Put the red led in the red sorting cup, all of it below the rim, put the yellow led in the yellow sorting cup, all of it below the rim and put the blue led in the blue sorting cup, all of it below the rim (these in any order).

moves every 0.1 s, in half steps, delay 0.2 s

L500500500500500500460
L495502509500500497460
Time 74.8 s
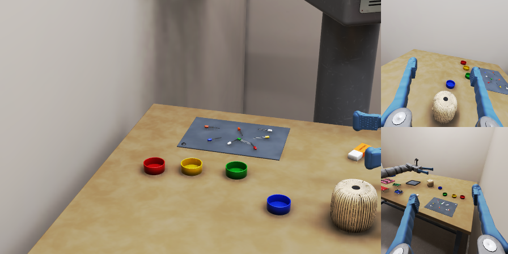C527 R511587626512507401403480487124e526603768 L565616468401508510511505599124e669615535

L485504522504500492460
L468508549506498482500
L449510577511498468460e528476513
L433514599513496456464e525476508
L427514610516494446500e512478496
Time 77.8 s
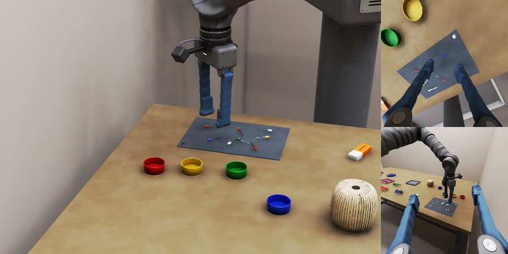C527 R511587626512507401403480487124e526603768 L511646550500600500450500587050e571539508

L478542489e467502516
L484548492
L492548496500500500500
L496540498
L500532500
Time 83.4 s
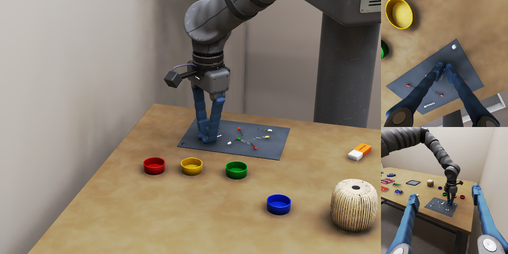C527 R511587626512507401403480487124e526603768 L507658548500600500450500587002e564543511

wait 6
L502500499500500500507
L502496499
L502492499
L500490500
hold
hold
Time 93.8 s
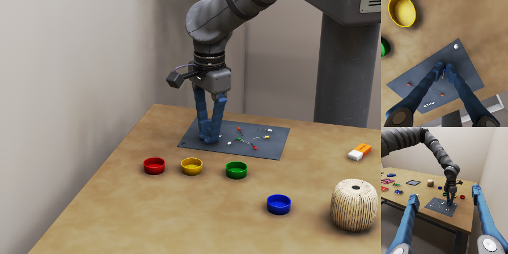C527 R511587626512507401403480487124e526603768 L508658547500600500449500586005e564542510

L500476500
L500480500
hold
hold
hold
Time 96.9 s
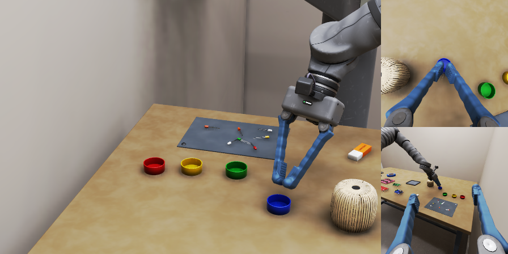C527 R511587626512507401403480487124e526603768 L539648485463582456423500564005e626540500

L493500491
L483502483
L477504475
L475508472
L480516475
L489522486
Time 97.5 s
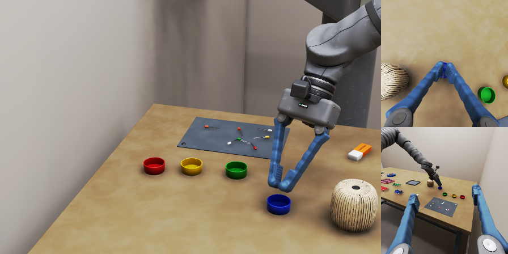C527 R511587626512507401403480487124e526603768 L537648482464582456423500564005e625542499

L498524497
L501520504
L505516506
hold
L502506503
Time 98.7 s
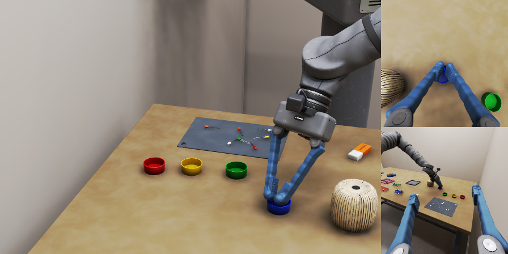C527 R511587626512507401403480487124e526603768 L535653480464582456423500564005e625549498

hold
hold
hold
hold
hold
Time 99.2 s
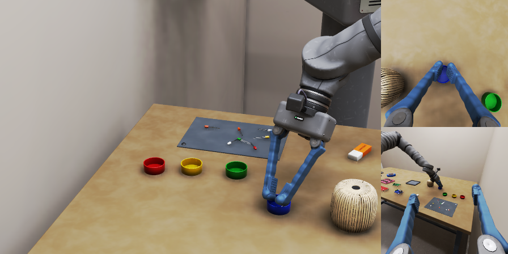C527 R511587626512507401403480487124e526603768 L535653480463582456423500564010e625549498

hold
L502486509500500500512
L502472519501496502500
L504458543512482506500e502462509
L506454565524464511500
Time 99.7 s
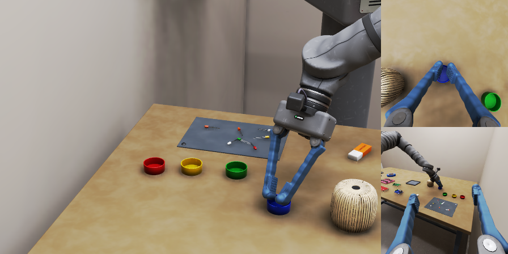C527 R511587626512507401403480487124e526603768 L535652481463582456423500564010e625549498

L507460579535446515500
L506468585541436516500
L507480582542430515500
L506488577542428515500
L506494575540426514500
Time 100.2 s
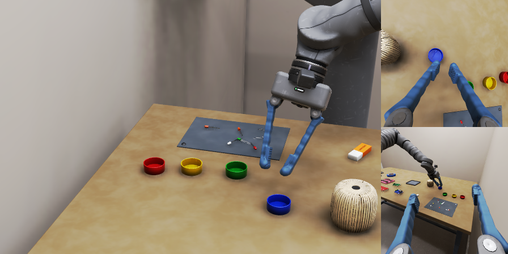C527 R511587626512507401403480487124e526603768 L537644494468587462409483537022e626545499

L505496573537426511500
L505500570537426508500
L505500570536424507500
L505502570535422505500
L505504573532422505500
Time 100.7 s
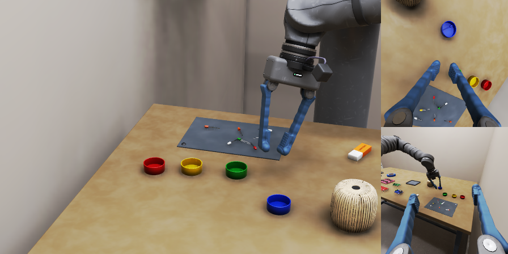C527 R511587626512507401403480487124e526603768 L537643509477593473406472480022e626556497

L505506573530422502500
L505508573528420500500
L504510576529420498500
L504512579527420496500
L502516583525420493500
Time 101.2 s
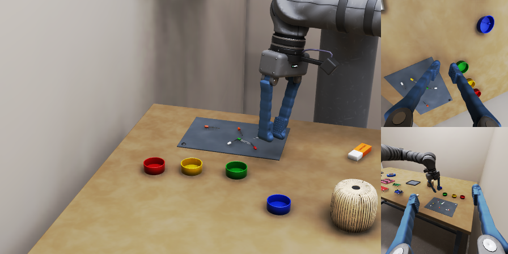C527 R511587626512507401403480487124e526603768 L538644524487598484433479428022e622576496

L500520587522420493500
L499526588520422489500
L500532587517430489500
L499534570511450491500
L500530548506470495500
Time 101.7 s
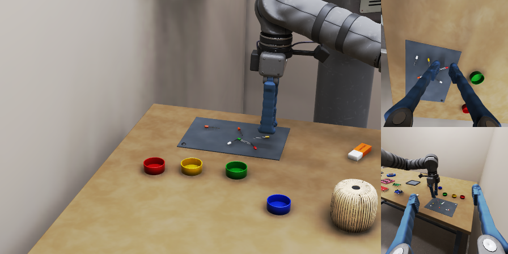C527 R511587626512507401403480487124e526603768 L539648541497600496482496402022e612597499

L501520527
hold
hold
hold
hold
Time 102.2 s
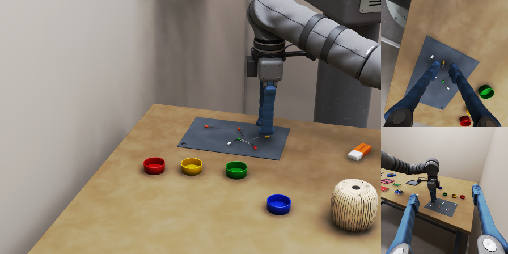C527 R511587626512507401403480487124e526603768 L539652549500600500500500400022e606606503

L504508499500500500491
L509516498
L512524498
L507528499
L504526499
L500524500
L500516500
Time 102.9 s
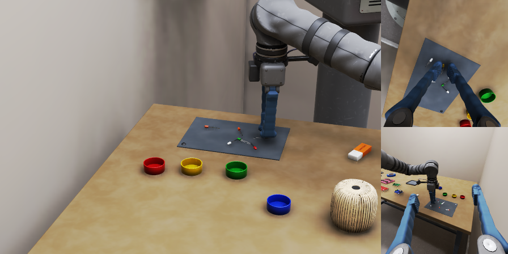C527 R511587626512507401403480487124e526603768 L540655549500600500500500400013e608607504

hold
L500506500500500500494
L500506500500500500494
L500506500500500500494
hold
hold
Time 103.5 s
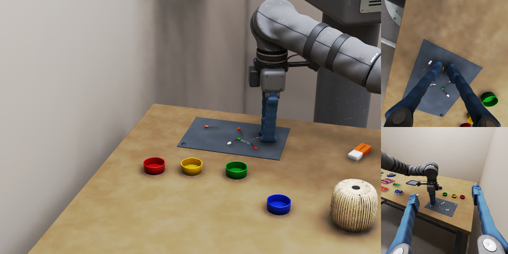C527 R511587626512507401403480487124e526603768 L540658549500600500500500400013e609608504

L501504502500500500495
hold
hold
hold
hold
hold
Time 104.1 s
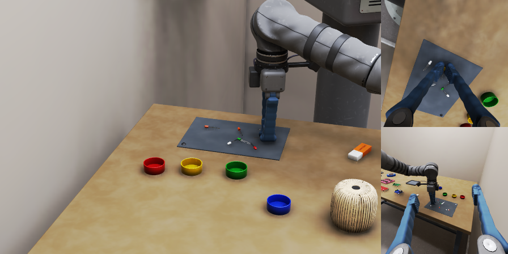C527 R511587626512507401403480487124e526603768 L540658549500600500500500400004e609608504

hold
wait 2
L500504500502500499510
L500500500502500499507
L500496500
L500492500
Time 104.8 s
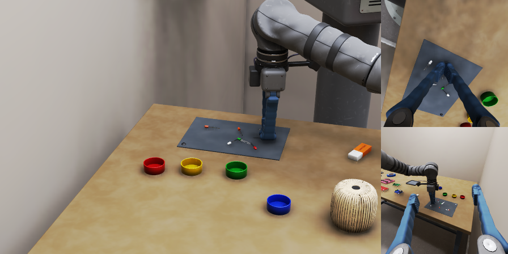C527 R511587626512507401403480487124e526603768 L540658549500600500500500400000e609608504

hold
hold
hold
hold
hold
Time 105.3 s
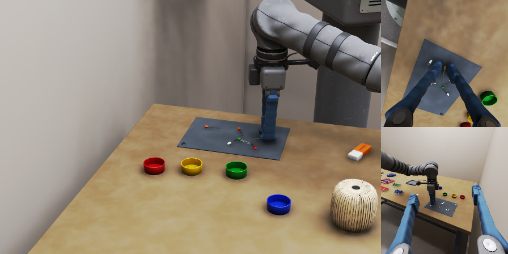C527 R511587626512507401403480487124e526603768 L540657549500600500500500400013e609608504

hold
L501502502
L502506503
L502510503
L502512503
hold
L500506500
hold
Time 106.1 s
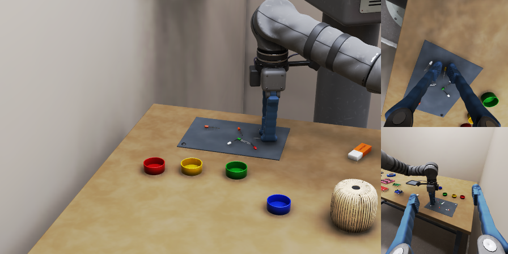C527 R511587626512507401403480487124e526603768 L541658549500600500500500400013e609608504

L500506500500500500494
L500506500500500500494
L500506500500500500494
hold
hold
L501504502500500500494
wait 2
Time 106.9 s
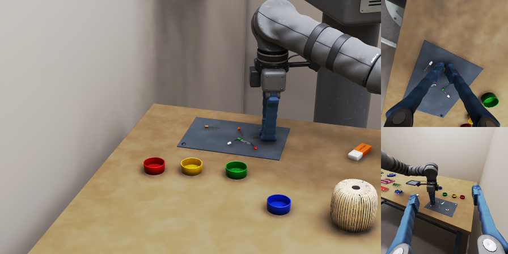C527 R511587626512507401403480487124e526603768 L541658549500600500500500400003e609608504

hold
L500506500
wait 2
L500502500500500500510
L500498500500500500507
L500496500
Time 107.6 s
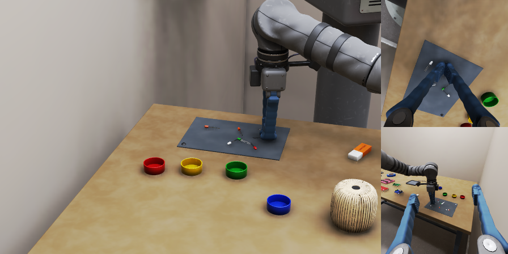C527 R511587626512507401403480487124e526603768 L540658549500600500500500400000e609608504

L500492500
hold
hold
hold
hold
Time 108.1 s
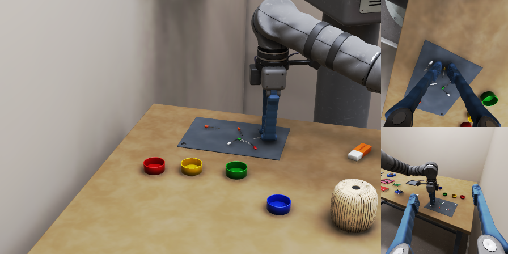C527 R511587626512507401403480487124e526603768 L541657549500600500500500400013e609608504

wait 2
L500502503
L498506504
L498510504
L498512501
L500510500
hold
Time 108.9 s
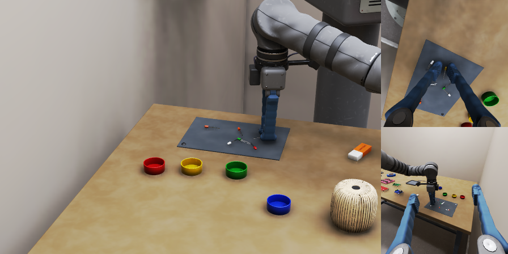C527 R511587626512507401403480487124e526603768 L540658550500600500500500400013e609608504

L500506500500500500494
L500506500500500500494
L500506500500500500494
hold
hold
hold
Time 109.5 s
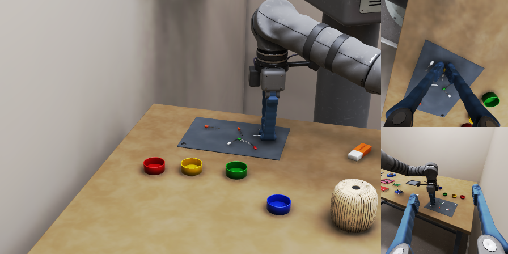C527 R511587626512507401403480487124e526603768 L540658550500600500500500400005e609609504

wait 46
L500502500
L500498500
L500494500
L500488500
L500480500
L500476500
L500480500
hold
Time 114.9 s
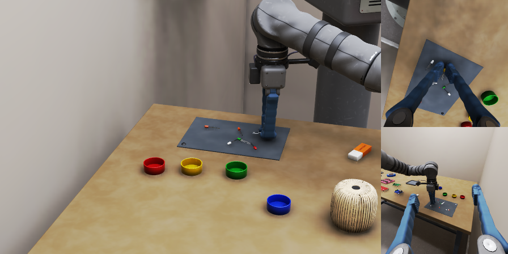C527 R511587626512507401403480487124e526603768 L540656550500600500500500400005e608608504

hold
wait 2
L500494500
L498484497500504500500
L487466487496520501500
L474454477490540503500
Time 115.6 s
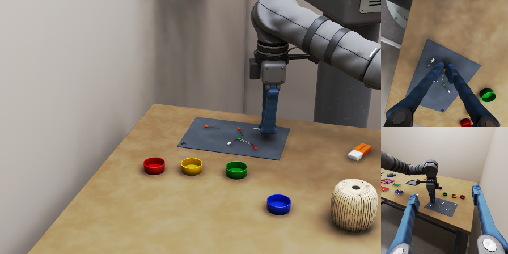C527 R511587626512507401403480487124e526603768 L540654550500600500500500400005e607607503

L460452466481560505500
L452460459478572505500
L449472456475580504500e466442483
L447480456474582503500e471440482
L447488456472582500500e472438484
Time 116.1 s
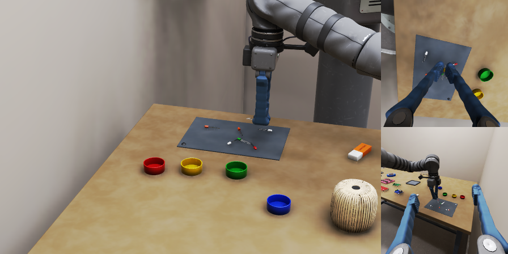C527 R511587626512507401403480487124e526603768 L535646545496600492473492404005e602599501

L448492457472580497500e471448490
L449494459469580494500e471454492
L450496460468580492500e471460495
L449498462467578491500e470468498
L447500463466578489500e469464499
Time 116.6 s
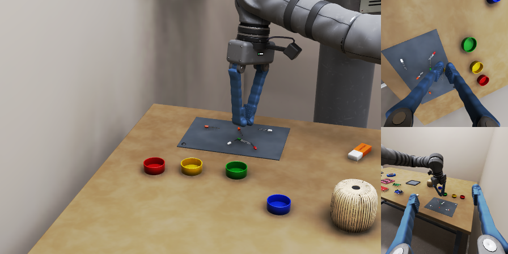C527 R511587626512507401403480487124e526603768 L524644536489597478425477438005e596588498

L447504463465576485500e464454500
L446506464463576483500e460444501
L444508463462574482500e456438502
L443510461463574479500e454438506
L442514459461568477500e452440510
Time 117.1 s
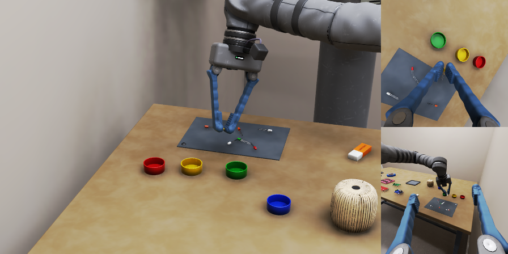C527 R511587626512507401403480487124e526603768 L514644529481591463403477492005e589580498

L445516460464562477500e452448513
L454516465471546482500e460462511
L466514473481530489500e473478508
L479510483491516495500
hold
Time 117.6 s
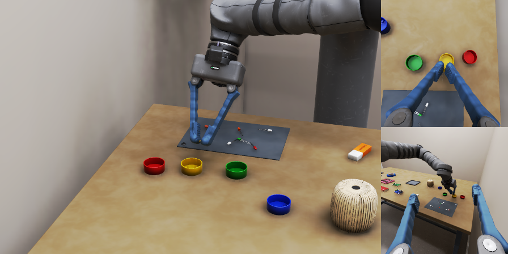C527 R511587626512507401403480487124e526603768 L502647521474583451409496541005e579569500

hold
hold
hold
L498500494
L494500487
L488502476
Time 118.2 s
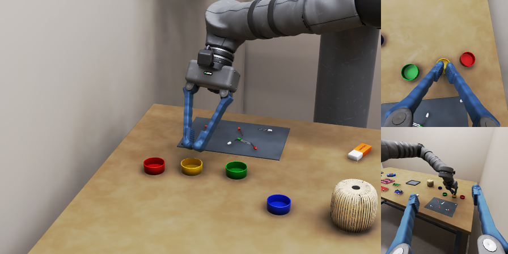C527 R511587626512507401403480487124e526603768 L500648519473582450412500547005e577567500

L485504468
L483512470
L488518476
L494524489
L500522500
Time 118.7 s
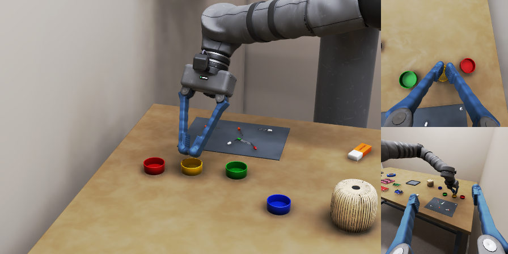C527 R511587626512507401403480487124e526603768 L497649514473582450412500547005e578568500

L502518506
L504514505
L504510505
hold
hold
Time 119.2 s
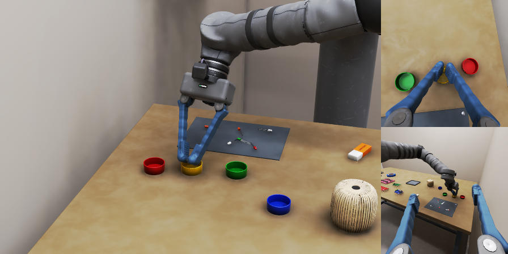C527 R511587626512507401403480487124e526603768 L497653514473582449412500547005e578570500

hold
L500500500500500500504
hold
hold
hold
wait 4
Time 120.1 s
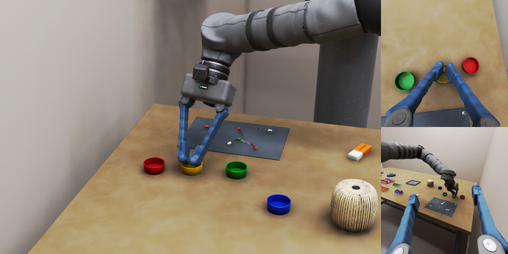C527 R511587626512507401403480487124e526603768 L497653514473582450412500547010e578570500

hold
hold
hold
L504484505500500500512
L514466512504496499500
